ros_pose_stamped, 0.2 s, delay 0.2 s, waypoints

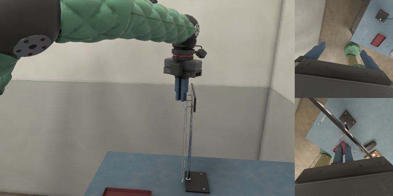R 834 55 331, 0 0 -100, 73 -69 0, 8. L 696 438 514, 0 0 -100, 0 -100 0, 110. Camera 677 -708 558, 6 96 -29, 100 -6 0
right_pose: {position: {x: 0.8337, y: 0.0545, z: 0.3307}, orientation: {x: -0.919, y: -0.395, z: 0.000, w: 0.001}}
right_gripper: {position: 0.0080}
left_pose: {position: {x: 0.6958, y: 0.4381, z: 0.5145}, orientation: {x: 1.000, y: 0.000, z: -0.001, w: 0.001}}
left_gripper: {position: 0.1100}

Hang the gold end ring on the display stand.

right_pose: {position: {x: 0.7638, y: 0.0590, z: 0.3607}, orientation: {x: -0.917, y: -0.399, z: 0.000, w: 0.001}}
right_gripper: {position: 0.0480}
left_pose: {position: {x: 0.6953, y: 0.4381, z: 0.5147}, orientation: {x: 1.000, y: 0.000, z: 0.000, w: 0.000}}
